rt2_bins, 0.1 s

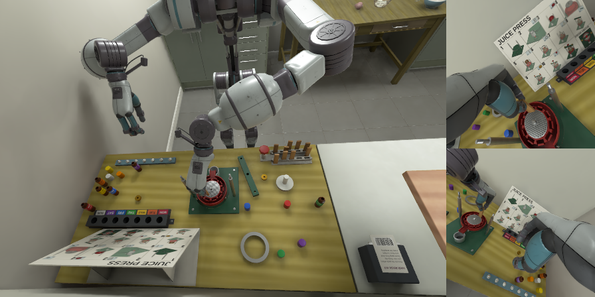R 540 -351 347, 1 0 -100, 100 0 1, 41, tips 21 27 153, 34 89 154, 9 88 155. L 746 -122 190, 0 0 -100, -98 18 0, 0, tips 22 -45 153, 26 -67 156, 9 -56 78. Base. Camera 1045 53 899, -55 -12 -82, -2 99 -13

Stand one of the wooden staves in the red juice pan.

0 128 128 128 128 128 128 168 128 128 128 128 128 128 128 128 128 128 128 127 128 128 128 254 128 128 128 128 128 128 128 128 128 128 128 128
